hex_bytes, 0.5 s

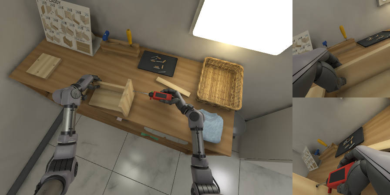R 93 669 312, -97 14 19, 22 18 96, 34, tips 3 20 123, 22 67 125, 5 72 125, -13 76 121, -32 64 109. L -294 692 397, 34 91 25, -19 33 -92, 9, tips 13 -38 123, 22 -63 126, 5 -62 127, -12 -63 123, -30 -55 109. Base. Head 0 66. Camera 1528, 0 91 41, 100 0 0

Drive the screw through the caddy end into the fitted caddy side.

808802827800800800CC17E4801802800800800800800800800800800800800800800800800800800800FFF800800800800800800800800800800800800800800800800800800800800
